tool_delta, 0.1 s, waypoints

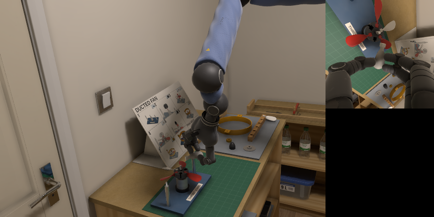R 70 571 1008, -24 89 40, -45 -46 76, 16, tips 0 -21 159, 15 18 160, -15 17 160. Base. Camera 705, -3 35 94, 100 10 0

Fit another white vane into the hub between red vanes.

R508490514501501502486t500505498i500496498m500497498 B500500500
